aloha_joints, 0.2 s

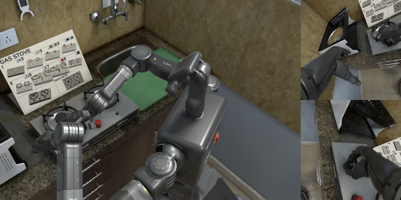R joints 93 10 -97 96 55 -64 67, 478 103 924, 1 1 -100, 87 49 1, 27, tips 15 25 124, 24 67 126, 6 67 125, -10 43 56, -22 41 51. L joints 89 75 -54 127 80 -93 48, 395 310 1111, 0 0 -100, -100 0 0, 96, tips 15 12 123, 21 -106 124, 4 -106 125, -13 -107 122, -28 -104 102. Torso joints 281. Base. Camera -129 724 2039, 27 -63 -72, -89 -45 6
[1.562, 1.306, -0.938, 2.211, 1.403, -1.630, 0.844, 1.00, 0.015, 0.012, 0.123, 0.021, -0.106, 0.124, 0.004, -0.106, 0.125, -0.013, -0.107, 0.122, -0.028, -0.104, 0.102, 1.618, 0.179, -1.696, 1.677, 0.955, -1.123, 1.171, 0.28, 0.015, 0.025, 0.124, 0.024, 0.067, 0.126, 0.006, 0.067, 0.125, -0.010, 0.043, 0.056, -0.022, 0.041, 0.051, 0.281, 0.000, 0.000, 0.000]

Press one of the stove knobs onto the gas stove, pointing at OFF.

[1.562, 1.306, -0.938, 2.211, 1.403, -1.630, 0.844, 1.00, 0.015, 0.012, 0.123, 0.021, -0.106, 0.124, 0.004, -0.106, 0.125, -0.013, -0.107, 0.122, -0.028, -0.104, 0.102, 1.607, 0.179, -1.702, 1.675, 0.941, -1.117, 1.174, 0.13, 0.019, 0.060, 0.111, 0.021, 0.048, 0.120, 0.006, 0.051, 0.118, -0.010, 0.043, 0.056, -0.021, 0.041, 0.051, 0.281, 0.000, 0.000, 0.000]
